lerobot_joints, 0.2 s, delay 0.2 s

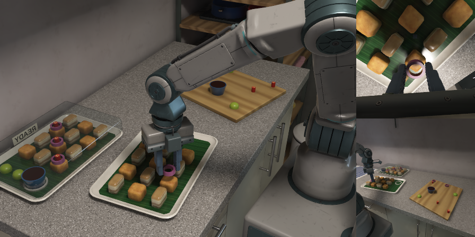R joints -98 30 -73 124 37 53 37, 363 243 70, 0 0 -100, -56 -83 0, 33. Torso joints 518. Camera -81 850 682, 48 -70 -53, -83 -57 0
{"j1.pos": -98.1, "j2.pos": 30.5, "j3.pos": -72.9, "j4.pos": 123.6, "j5.pos": 37.1, "j6.pos": 53.1, "j7.pos": 37.0, "grip.pos": 30, "t1.pos": 517.9}

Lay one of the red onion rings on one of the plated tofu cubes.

{"j1.pos": -95.8, "j2.pos": 31.6, "j3.pos": -70.0, "j4.pos": 124.7, "j5.pos": 39.3, "j6.pos": 50.8, "j7.pos": 35.4, "grip.pos": 28, "t1.pos": 517.9}
